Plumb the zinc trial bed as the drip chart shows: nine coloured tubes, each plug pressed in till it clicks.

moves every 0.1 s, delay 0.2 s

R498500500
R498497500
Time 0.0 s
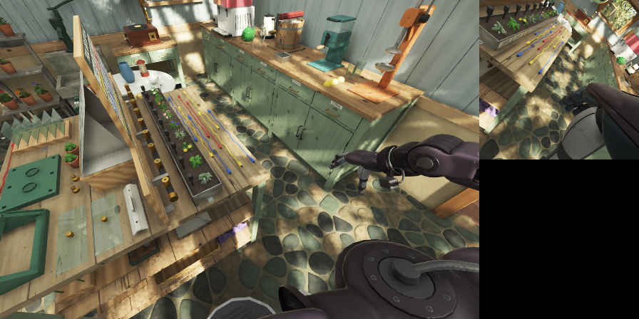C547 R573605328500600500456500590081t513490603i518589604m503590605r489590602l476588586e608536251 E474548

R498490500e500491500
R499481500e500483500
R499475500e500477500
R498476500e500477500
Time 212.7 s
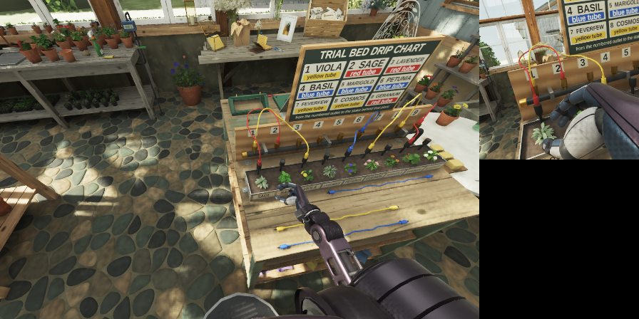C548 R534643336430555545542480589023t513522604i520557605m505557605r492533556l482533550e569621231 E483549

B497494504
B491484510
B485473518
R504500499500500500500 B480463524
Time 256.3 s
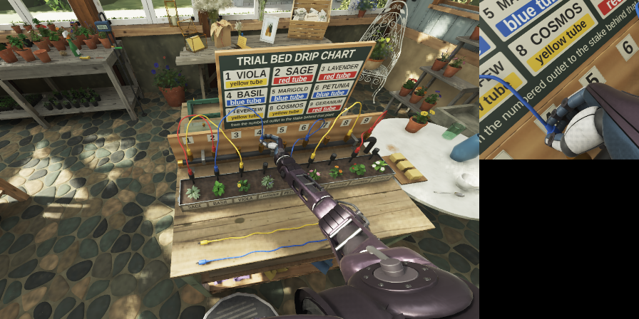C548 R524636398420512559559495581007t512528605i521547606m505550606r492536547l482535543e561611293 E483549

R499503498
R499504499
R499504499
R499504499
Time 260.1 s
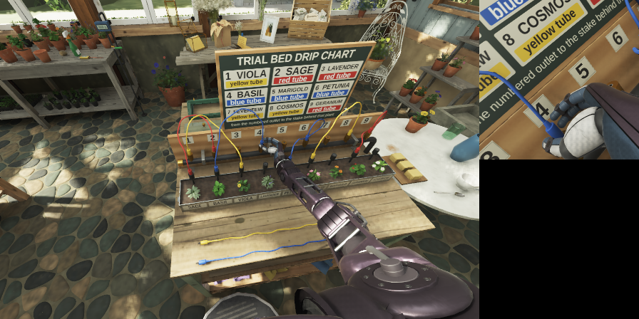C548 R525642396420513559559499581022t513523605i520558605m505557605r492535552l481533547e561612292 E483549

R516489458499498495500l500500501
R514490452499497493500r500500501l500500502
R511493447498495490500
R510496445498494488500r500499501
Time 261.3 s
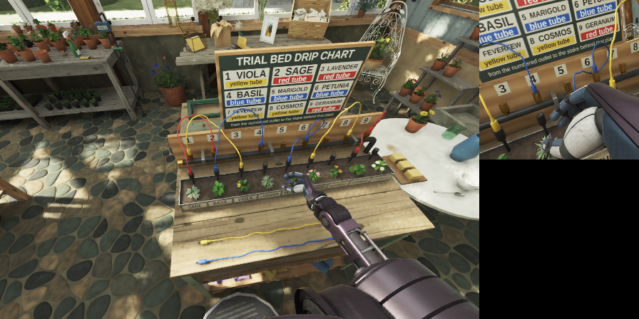C548 R541641344426553542541485590023t513522605i520557605m505557605r492533556l482533550e584614241 E483549

R500503493499498497500
hold
hold
hold
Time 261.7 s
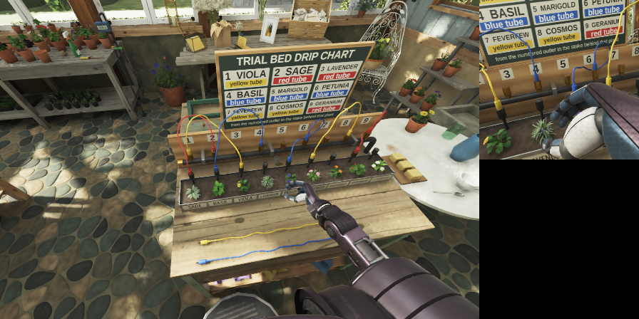C548 R542643337430560537535483592023t513522605i520557605m505557605r492533556l482533550e587611237 E483549

hold
hold
hold
R498501501
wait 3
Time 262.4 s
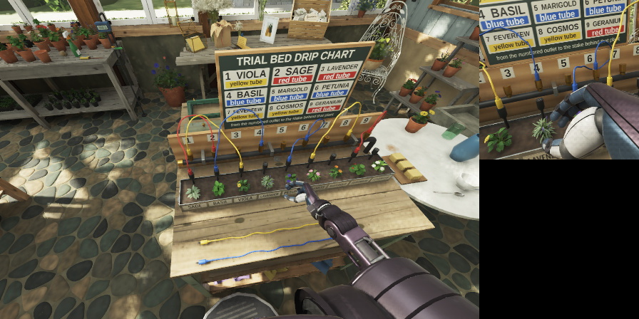C548 R542643337429560537534484593023t513522605i520557605m505557605r492533556l482533550e587611237 E483549

B497497500
B490488500
B479476500
B470466500
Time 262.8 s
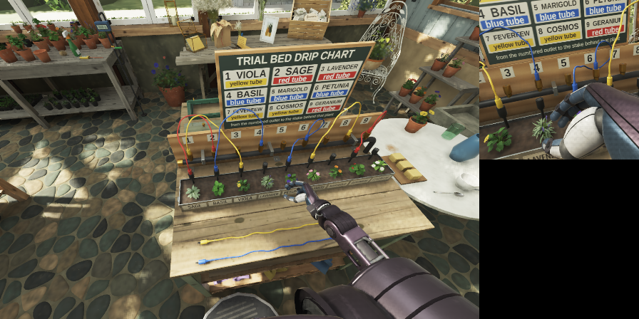C548 R542643337429561537534484593023t513522605i520557605m505557605r492533556l482533550e588611237 E483549

B465461500
R503499498 B466461500
B470466500
R495500502500500499500 B478475500
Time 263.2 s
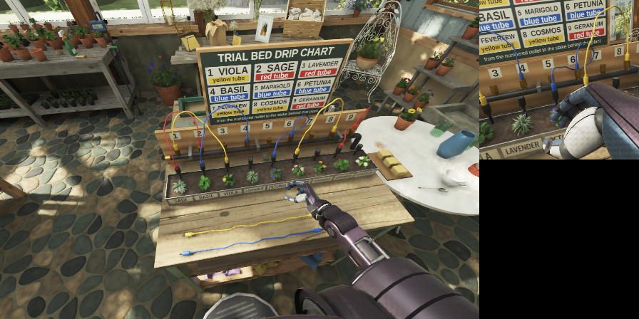C548 R542644337429560537534484593023t513522605i520557605m505557605r492533556l482533550e584611239 E483549

B489487500
hold
hold
hold
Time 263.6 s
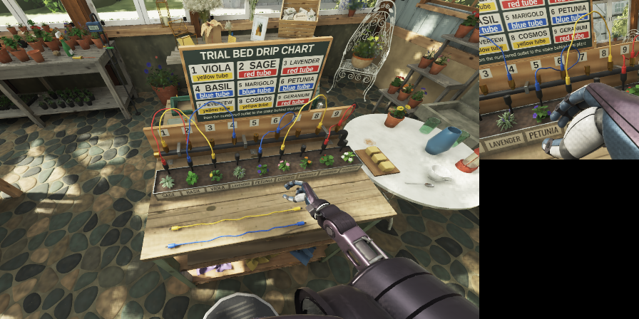C548 R540643338429560537534483592023t513522605i520557605m505557605r492533556l482533550e585611239 E483549

hold
hold
hold
hold
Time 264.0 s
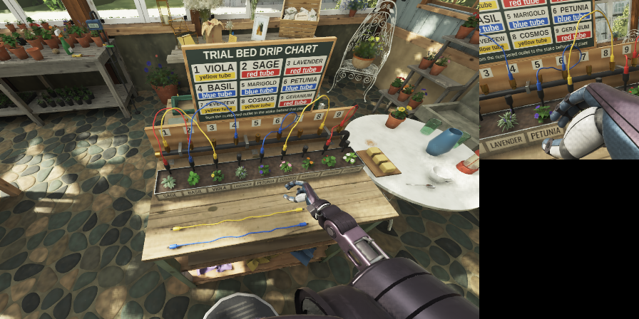C548 R542643337430561537534484592023t513522605i520557605m505557605r492533556l482533550e587611237 E483549

hold
R500500501499499497500
R502500501499498494500
R505500501498496490500
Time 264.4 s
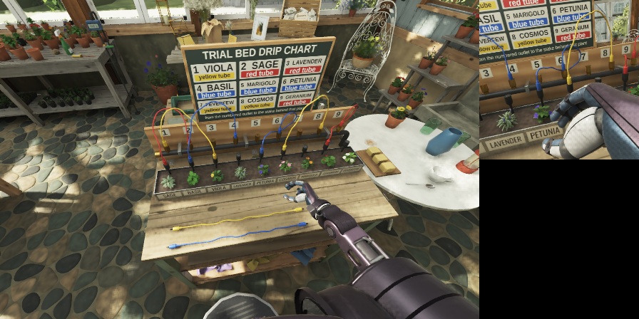C548 R542644337430561537534484593023t513522605i520557605m505557605r492533556l482533550e587611237 E483549

R506500502497494487500
R508501502496493483500
R508502502496493482500
R508503502496493482500
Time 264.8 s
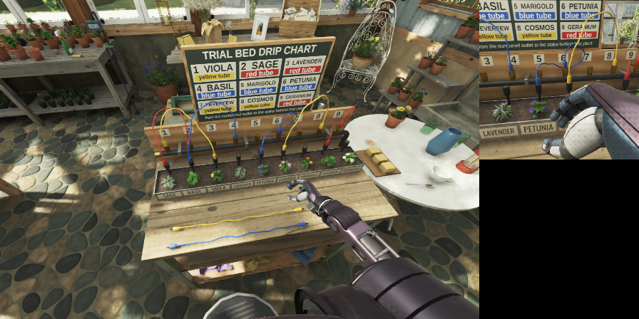C548 R544644338437572530526482595023t513522605i520557605m505557605r492533556l482533550e590608240 E483549

R507504502495492482500
R507505502495492482500
R507505502496492482500
R508506502496493482500
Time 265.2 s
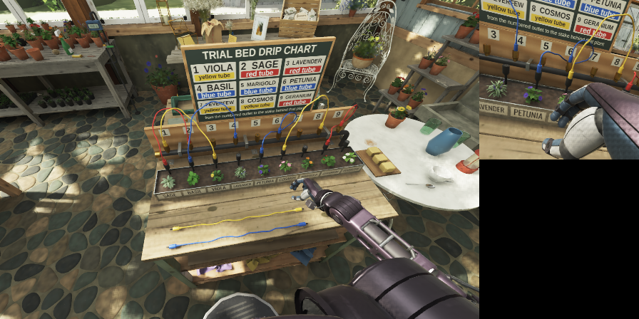C548 R548646338452585522513483598023t513522605i520557605m505557605r492533556l482533550e596602246 E483549

R508507502496493481500
R507510502495493481500
R507512502496493482500
R508515502496492482500
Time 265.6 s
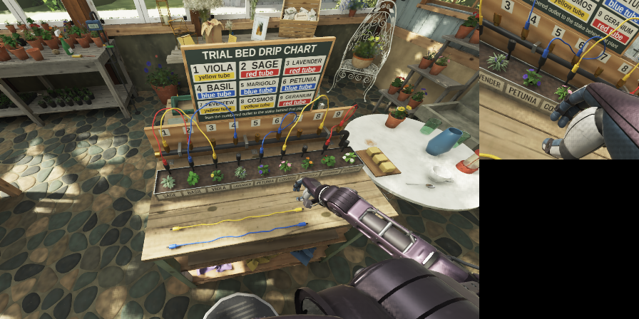C548 R553649338476596511498488599023t513522605i520557605m505557605r492533556l482533550e599598253 E483549

R508518501496492482500
R506522501496493484500
R505525501497495487500
R503525501498497491500
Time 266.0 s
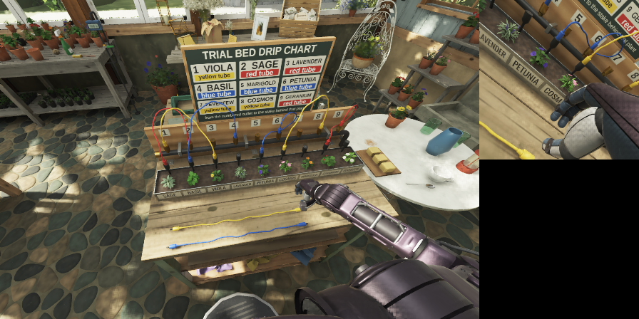C548 R557656339500600504485496599023t513522605i520557605m505557605r492533556l482533550e599596260 E483549

R501521500499498495500
R500512499
hold
hold
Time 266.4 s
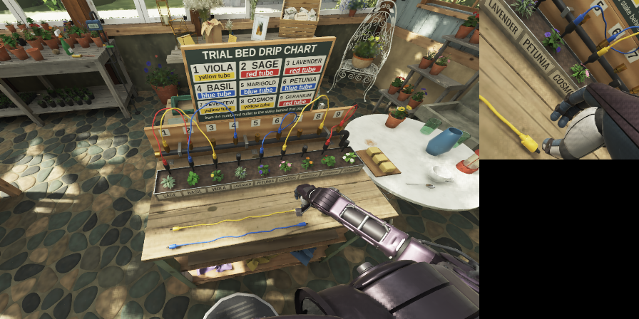C548 R559665339510599502480500598023t513522605i520557605m505557605r492533556l482533550e596601262 E483549

hold
R498500500
hold
R498505500500501500500t500503500i500499500m500499500
R498514499500502500500t501508498i500497499m500497499r500500499l500500499
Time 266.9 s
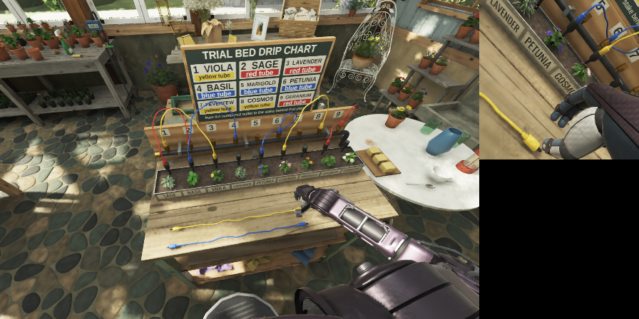C548 R559666339510599502480500598023t513522605i520557605m505557605r492533556l482533550e595601262 E483549

R497522499499503500500t500503499i500499500m500499500r500501500l500499500
R498526499t500507498i500496499m500497499r500501499l500500499
R499524499t500499500i500501500m501500500r499500500l500500501
R500520499t500505499i500498499m500497499r500500499l500501499
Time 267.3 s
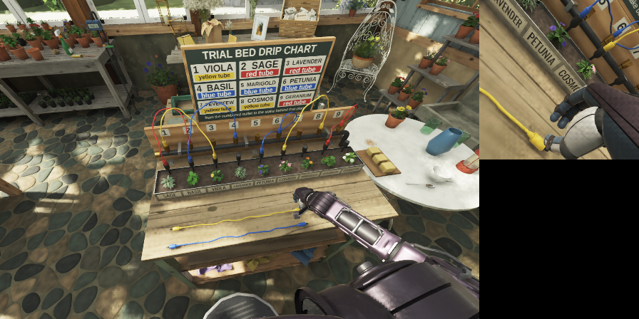C548 R558670339510599501483500598015t513527603i520555605m505555605r492534555l482533550e592604262 E483549

R501515499t501510497i499496499m500495498r500500498l501500498
R501511500501501500500t501512496i499494499m500494498l501500498
R500507500t499492503i500502502m500503502r500500501l500500501
Rt499488504i501504502
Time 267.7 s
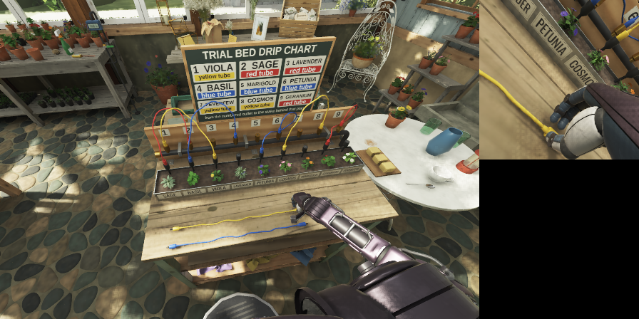C548 R558679338510599501483501599007t513532602i520553604m505552603r492534554l482533549e589609261 E483549

Rt500496502i500501500m500501501
Rt501507498i500496499m500496499r500500499l500500499
Rt501511497i500496499m500495498r500500497l500500498
Ri500496499m500495498l501500498
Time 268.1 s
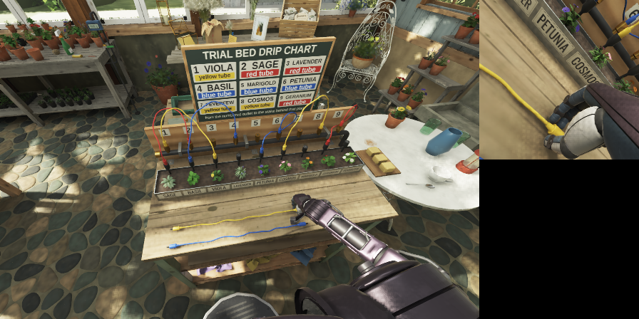C548 R559680339510599502484500599015t512526605i520553605m505554605r492534555l482533549e588610261 E483549

Rt500508498i499495499m500494498r500500498l501500498
Rt500509497r500500498l501501498
Rt500511496i499494498m499493497r500500498
Rt501513495i499494498r500500498l500500498
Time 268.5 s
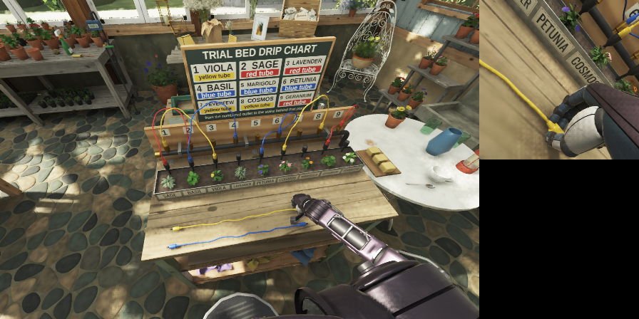C548 R559681339510599502484500599009t513530604i520551605m506552605r492534552l482533547e588610261 E483549

Rt501513495i499493498m499492497r500500498l500500498
hold
hold
Rr500501499l500501499
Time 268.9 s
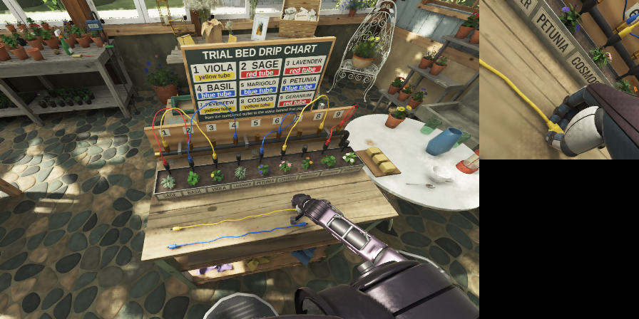C548 R559681338510599502484500599008t513531604i520551605m505552605r492534550l482534545e588610261 E483549

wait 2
R499492500500500501500t500513495r499501499
R500482500501501503500
R500472500502503508500
R501467499504504512500
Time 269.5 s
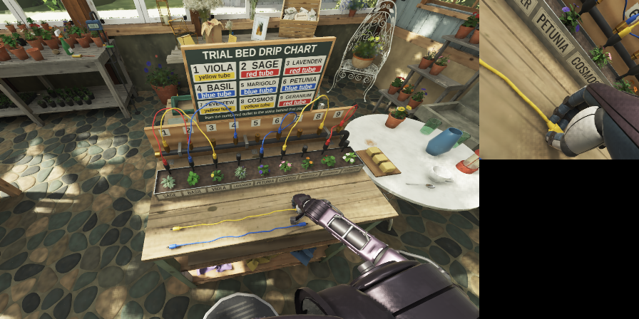C548 R559680338510599502484500599008t513531604i519551605m505552605r492535548l482535543e588609261 E483549

R501467499505505515500e520479491
R501469499505506517500t501514495r500501499l500500499
R501473499505506517500
R501477499505505516500
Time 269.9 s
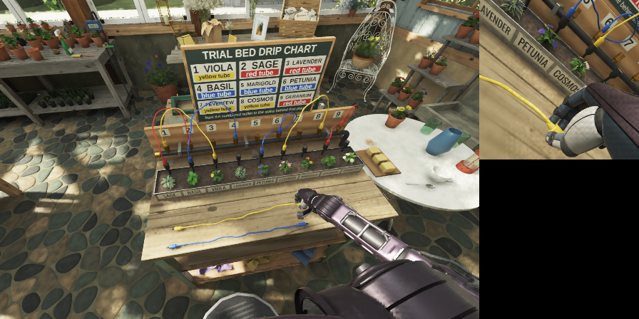C548 R559668338496600506490493599008t513531604i519551605m505552605r491536548l482535543e595603258 E483549

R500483499504504512500
R500488500503503509500
R499494500
hold
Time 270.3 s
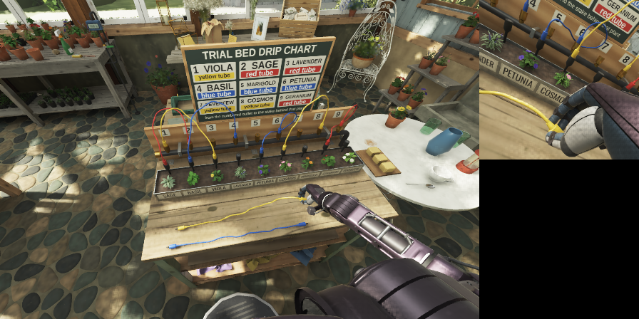C548 R559658338475596513499486599008t513531604i519551605m505552605r491536547l482535542e599598253 E483549

R499500500500500501500
hold
R499500500500500500500
hold
